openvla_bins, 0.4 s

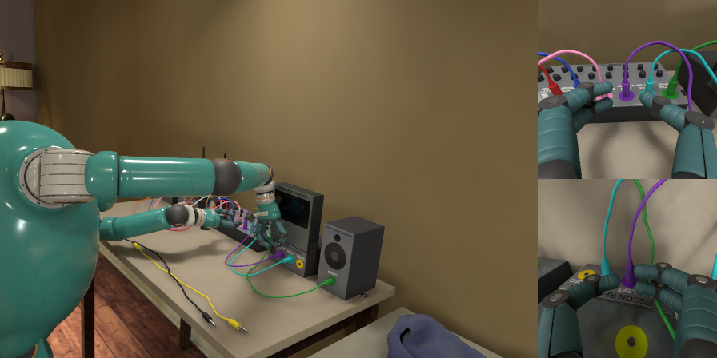R 16 215 1275, 16 98 11, -69 4 72, 15, tips 0 -17 130, 12 16 131, -12 15 130. L -118 147 1435, 73 13 67, 62 30 -73, 32, tips 0 24 140, 12 -26 141, -12 -26 141. Base. Camera 554, 9 -97 -22

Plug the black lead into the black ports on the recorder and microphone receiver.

107 104 95 131 162 134 27 128 128 128 128 128 128 128 127 128 86 104 104 126 150 179 69 128 121 121 128 140 124 128 140 124 128 128 128
